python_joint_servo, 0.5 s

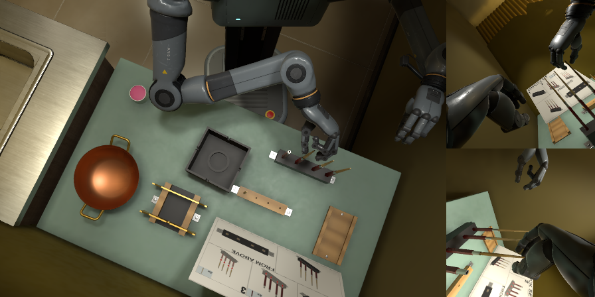R joints 42 18 -70 125 -10 -86 8, 453 117 248, 72 -20 -66, 37 92 12, 20, tips 16 29 124, 25 65 125, 6 65 124, -13 40 67. L joints -40 28 26 122 -57 41 97, 405 354 233, 69 -32 -65, -59 27 -76, 20, tips 17 -28 123, 25 -66 125, 6 -65 125, -13 -40 67. Torso joints 704. Base. Camera 594 -114 1159, -16 0 -99, 0 100 0
right.servo_j([0.734, 0.309, -1.218, 2.174, -0.178, -1.497, 0.142])
right.gripper.move(0.020)
right.move_thumb(0.016, 0.029, 0.124)
right.move_index(0.025, 0.065, 0.125)
right.move_middle(0.006, 0.065, 0.124)
right.move_ring(-0.013, 0.040, 0.067)
left.servo_j([-0.705, 0.480, 0.460, 2.122, -0.987, 0.721, 1.689])
left.gripper.move(0.020)
left.move_thumb(0.017, -0.028, 0.123)
left.move_index(0.025, -0.066, 0.125)
left.move_middle(0.006, -0.065, 0.125)
left.move_ring(-0.013, -0.040, 0.067)
torso.move(0.704)
base.move(0.000, 0.000, 0.000)

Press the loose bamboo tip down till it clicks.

right.servo_j([0.810, 0.270, -1.134, 2.226, -0.051, -1.664, 0.032])
right.move_ring(-0.013, 0.041, 0.066)
left.gripper.move(0.021)
left.move_thumb(0.016, -0.028, 0.123)
left.move_ring(-0.013, -0.040, 0.066)
